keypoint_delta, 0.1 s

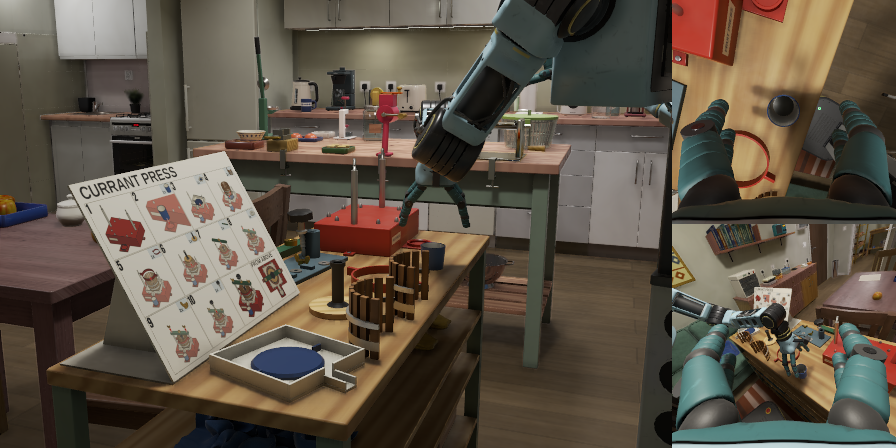R 402 14 1577, -90 20 -40, -35 23 91, 112, tips 19 -66 131, 19 66 131, -19 66 131, -19 -66 131. L 207 313 1492, 3 97 24, 99 0 -11, 112, tips 19 66 131, 19 -66 131, -19 -66 131, -19 66 131. Base. Camera 424, 0 21 98, 100 0 0

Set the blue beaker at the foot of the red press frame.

R500500500500500500500500500 L501530500481500502519500498t500488500i500512500m500512500r500488500
